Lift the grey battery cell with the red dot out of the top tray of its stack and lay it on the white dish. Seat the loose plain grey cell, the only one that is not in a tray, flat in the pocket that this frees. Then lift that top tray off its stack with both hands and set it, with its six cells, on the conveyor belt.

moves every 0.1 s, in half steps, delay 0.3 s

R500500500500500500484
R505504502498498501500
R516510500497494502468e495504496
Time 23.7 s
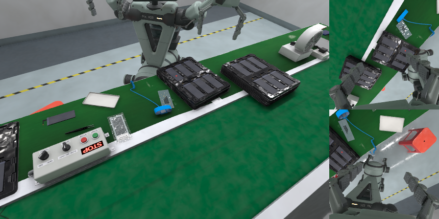C549 R440575450500600500404500528116e400531523 L551575409500600500404500528116e585544481

R532522500494488501500
R551538501489482501460
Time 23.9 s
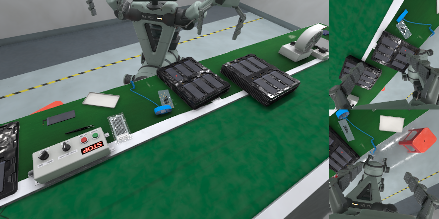C549 R441576450500600500404500528116e400531523 L551575409500600500404500528116e585544480

R568548503486476503460e499506489
R581554505485472502460e498510480
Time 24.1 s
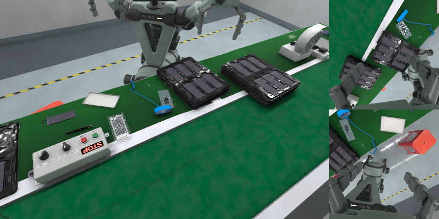C549 R443577450499600498403500525116e400531523 L551575409500600500404500528116e585544481

R584558504484470500463
R587558504481468499500
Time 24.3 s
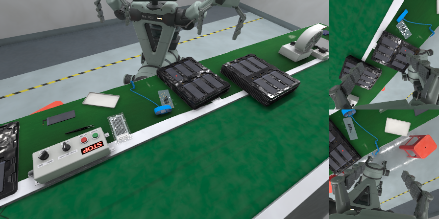C549 R449582450498600493401500517098e400531522 L551575409500600500404500528116e585544481

R588558506480468497500
R587560504482470496500e524498482
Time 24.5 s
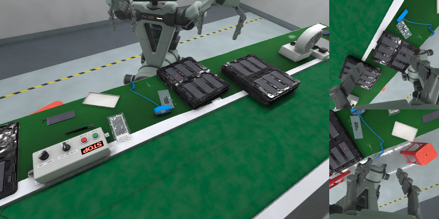C549 R458588450499599487400499506070e400532520 L551575409500600500404500528116e585544481

R586560503484470495500e531498481
R589558503483468494500e531500478
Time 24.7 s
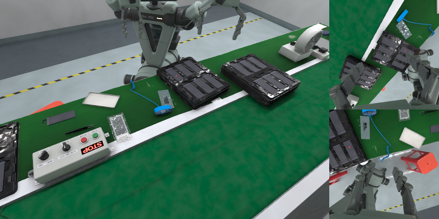C549 R468595451500598480400499494054e402532518 L551575409500600500404500528116e585544481

R590558505482468492500e534502474
R587560504482468492500e537502472
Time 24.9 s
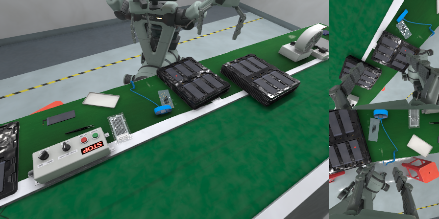C549 R478601451504596474402499483054e405532516 L551575409500600500404500528116e585544481

R585562505483470491500e544504471
R585564505483470491500e548506471
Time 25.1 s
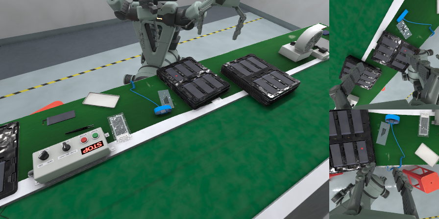C549 R488608452509594468404500471054e408532513 L551575409500600500404500528116e585544481

R573568503486474492500e551508472
R556570501489480492500e551508476
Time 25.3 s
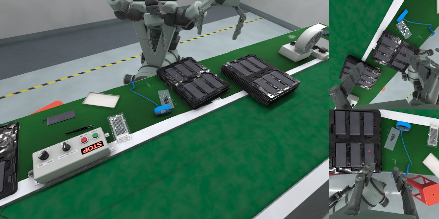C549 R497615452516592464408500460054e413532510 L551575409500600500404500528116e585544481

R537560500494486494500e543506483
R518542499498492497500e528504489
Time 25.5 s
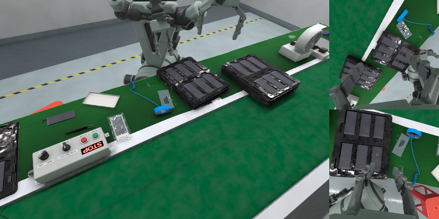C549 R506622453522589460413499450054e419533507 L551575409500600500404500528116e585544481

R504524500e513502495
Re504500500
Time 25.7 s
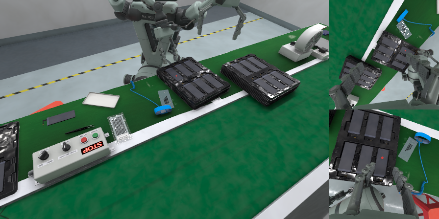C549 R512630453527587459417500444054e425534504 L551575409500600500404500528116e585544481

hold
hold
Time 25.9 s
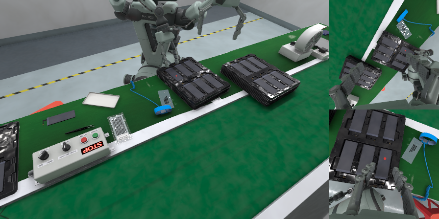C549 R513633453529587460418500442054e428534503 L551575409500600500404500528116e585544481

R499502498
R499516498498500501500
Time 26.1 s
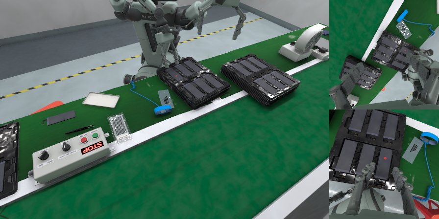C549 R513634453529587459418500442054e429534503 L551575409500600500404500528116e585544481

R499532498
R499540498498500501500
R500540500
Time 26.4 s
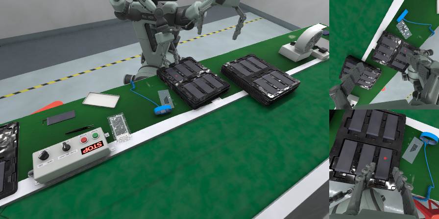C549 R513634453529587459418500442054e429534503 L551575409500600500404500528116e585544481

R498532501
R498522501e507510487
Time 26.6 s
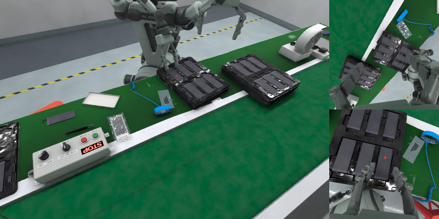C549 R513638453529587459418500442054e431534502 L551575409500600500404500528116e585544481

R497512499
R497512499501500502460
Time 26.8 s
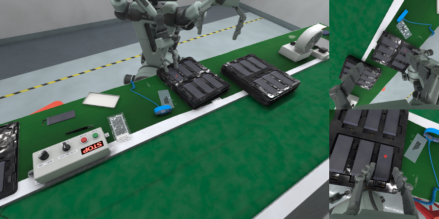C549 R513642453528586458418499442054e435534502 L551575409500600500404500528116e585544481

R497512499500500504460
R497510499500502504490
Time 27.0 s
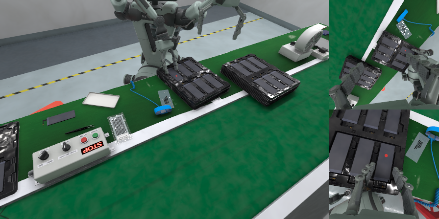C549 R513644453529586458418499442055e435535501 L551574409500600500404500528116e585544481

R497510499501502502490
R496512497501500502460
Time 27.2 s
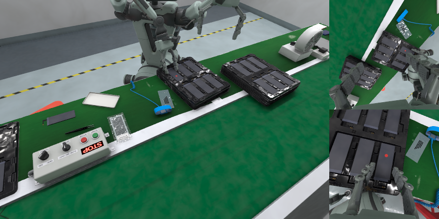C549 R513644453530586458418500442055e435535500 L551574409500600500404500528116e585544481

R496512497500500504490
R496512497500500504490
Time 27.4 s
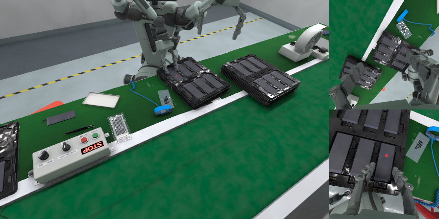C549 R513644453529586458418500443053e435535500 L551574409500600500404500528116e585544481

R496512497500500504490
hold
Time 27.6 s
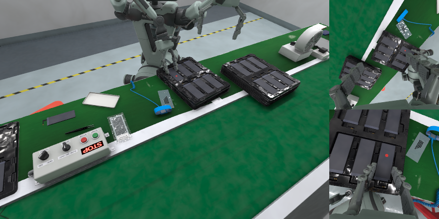C549 R513644453530586459418501442048e434536500 L551574409500600500404500528116e585544481

hold
hold
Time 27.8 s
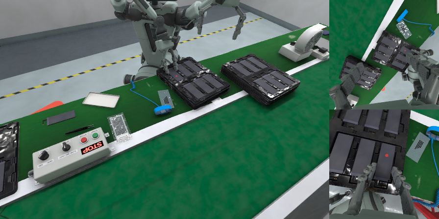C549 R513643453530586459418500442047e434536500 L551574409500600500404500528116e585544481

hold
R496500497
R496484497
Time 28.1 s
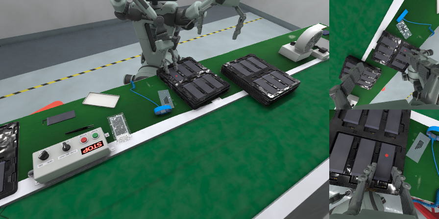C549 R513643453530586459419501442047e434536500 L551574409500600500404500528116e585544481

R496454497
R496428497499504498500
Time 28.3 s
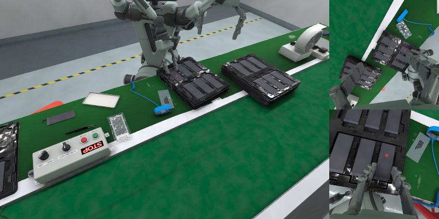C549 R513643453530586459418500442047e434536500 L551574409500600500404500528116e585544481

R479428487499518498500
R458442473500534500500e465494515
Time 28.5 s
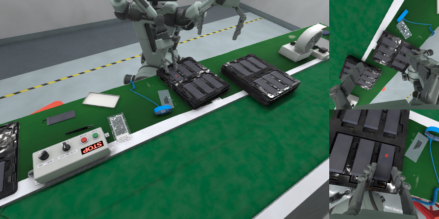C549 R513641453528587459418499442047e433536500 L551575409500600500404500528116e585544481

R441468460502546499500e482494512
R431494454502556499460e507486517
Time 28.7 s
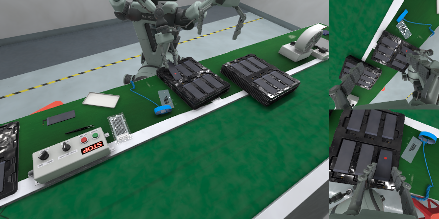C549 R512632452527586458416499445048e428535502 L551574409500600500404500528116e585544481

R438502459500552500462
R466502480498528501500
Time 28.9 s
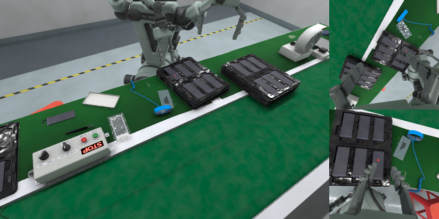C549 R506627449521587454409500458040e424534504 L551575409500600500404500528116e585544481

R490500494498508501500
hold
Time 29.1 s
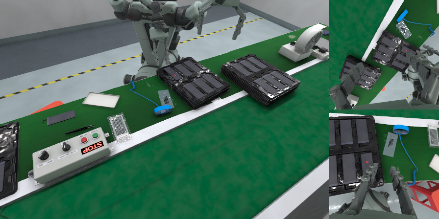C549 R499627444511587452402500478038e424533506 L551575409500600500404500528116e585544481

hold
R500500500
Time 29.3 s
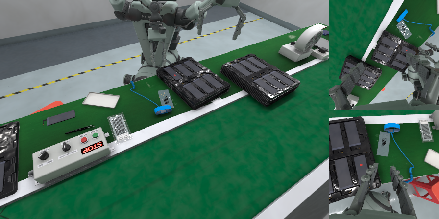C549 R496627442507587450401500486036e426532506 L551575409500600500404500528116e585544481

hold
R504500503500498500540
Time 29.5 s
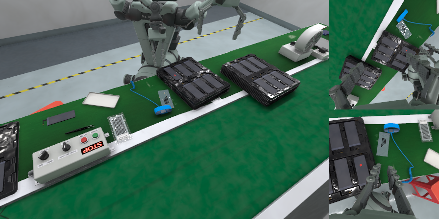C549 R496627442507586450401500486015e426532507 L551575409500600500404500528116e585544481

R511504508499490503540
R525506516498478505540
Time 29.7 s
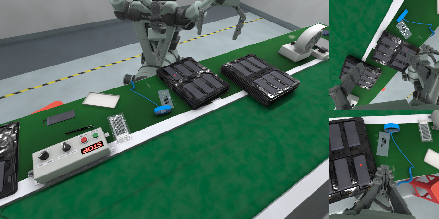C549 R496627442507586450401500486000e426532507 L551575409500600500404500528116e585544481

R544510526498464505540
R558514534498452505540
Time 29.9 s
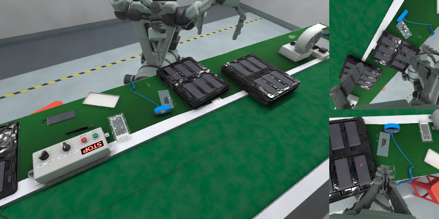C549 R496627442507586450401500484000e426532507 L551575409500600500404500528116e585544481

R561520535497448506540e506516478
R553526530497456506539e513514479
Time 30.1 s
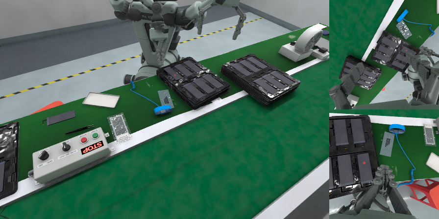C549 R500627445511586451403497474001e426532506 L551575409500600500404500528116e585544481

R531530519498474505500e519510485
R511526508499490503500
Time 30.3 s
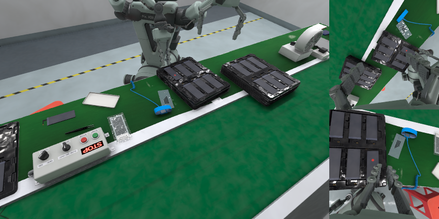C549 R507629448518586453410495456024e426534504 L551575409500600500404500528116e585544481

R503514501498496501500
R500504500
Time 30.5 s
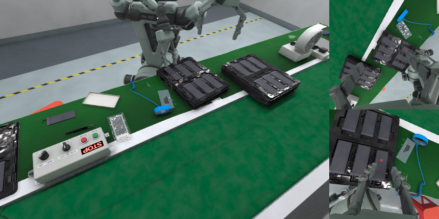C549 R512632451523586455418492444053e428535501 L551575409500600500404500528116e585544481

hold
hold
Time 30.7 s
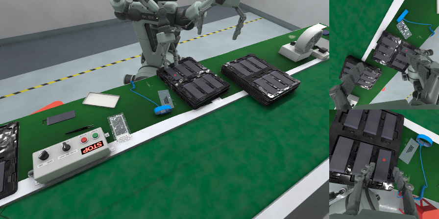C549 R513635452523586455419491442057e430536500 L551575409500600500404500528116e585544481

R500510500
R498524501500502500500
R498532501
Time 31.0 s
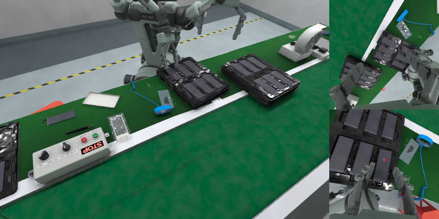C549 R513635452523586455420490441057e430536500 L551575409500600500404500528116e585544481

R500530500
R500524500
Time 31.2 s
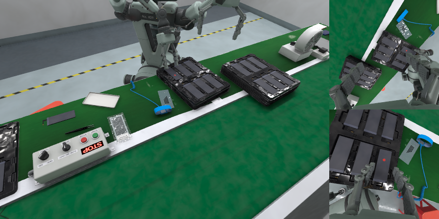C549 R513636452523586455420490441057e431536500 L551575409500600500404500528116e585544481

R501518502501500502460
R500508500501500502460
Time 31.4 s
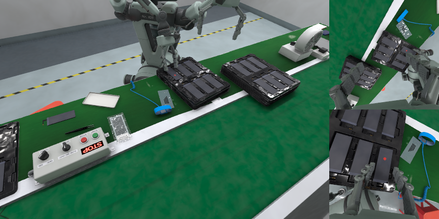C549 R512640452523586454419490442057e433536499 L551575409500600500404500528116e585544481

R498506501500500500460
hold
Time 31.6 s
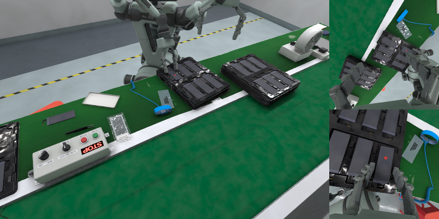C549 R512642452523586454419490442057e434537499 L551575409500600500404500528116e585544481

R497504499501500502460
R496506497501500502490
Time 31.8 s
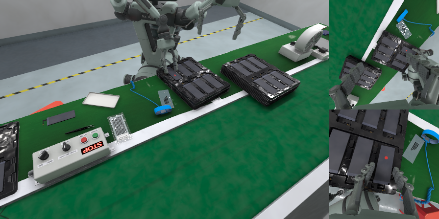C549 R513643452522586455419490442057e435537498 L551574409500600500404500528116e585544481

R496506497499502503490
R497504499499502503490
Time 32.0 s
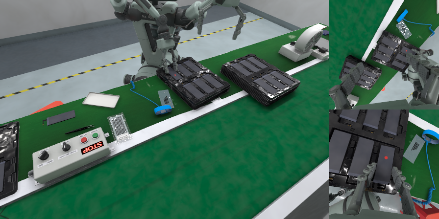C549 R513643452523586455419491442047e434537498 L551574409500600500404500528116e585544481

hold
hold
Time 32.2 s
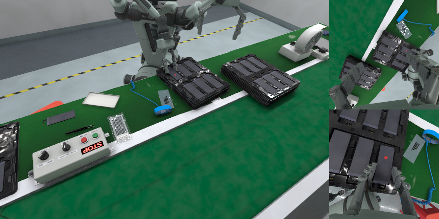C549 R513643452524586455419492441047e434537498 L551575409500600500404500528116e585544481

hold
hold
